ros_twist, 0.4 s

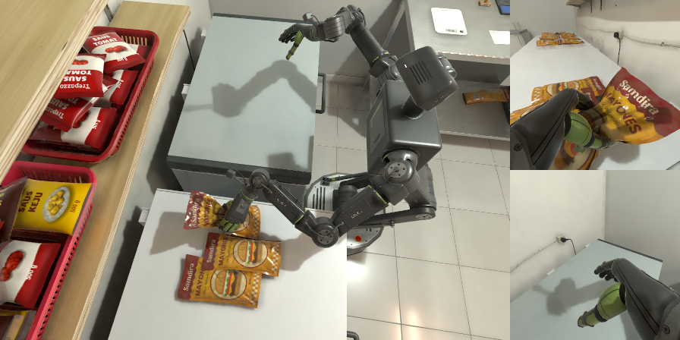R 482 -274 351, 59 22 -78, 35 -94 0, 88, tips 15 -5 125, 21 98 125, 4 98 125, -12 99 122, -28 99 105. L 644 379 103, 59 2 -80, -4 -100 -6, 50, tips 14 -9 127, 20 -71 125, 4 -77 125, -12 -96 122, -28 -103 103. Camera 456 716 1177, 7 -46 -89, -99 -14 -1

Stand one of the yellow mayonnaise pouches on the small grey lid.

right_twist: {linear: {x: 0.000, y: 0.000, z: 0.000}, angular: {x: 0.00, y: 0.00, z: 0.00}}
right_gripper: {position: 0.089}
right_thumb: {thumb_x: 0.000, thumb_y: 0.000, thumb_z: 0.000}
right_index: {index_x: 0.000, index_y: 0.000, index_z: 0.000}
right_middle: {middle_x: 0.000, middle_y: 0.000, middle_z: 0.000}
right_ring: {ring_x: 0.000, ring_y: 0.000, ring_z: 0.000}
right_little: {little_x: 0.000, little_y: 0.000, little_z: 0.000}
left_twist: {linear: {x: -0.068, y: -0.006, z: 0.135}, angular: {x: -0.06, y: -0.47, z: -0.16}}
left_gripper: {position: 0.034}
left_thumb: {thumb_x: 0.000, thumb_y: -0.003, thumb_z: -0.002}
left_index: {index_x: 0.000, index_y: 0.000, index_z: 0.000}
left_middle: {middle_x: 0.000, middle_y: 0.000, middle_z: 0.000}
left_ring: {ring_x: 0.000, ring_y: 0.010, ring_z: 0.000}
left_little: {little_x: 0.000, little_y: 0.000, little_z: 0.000}
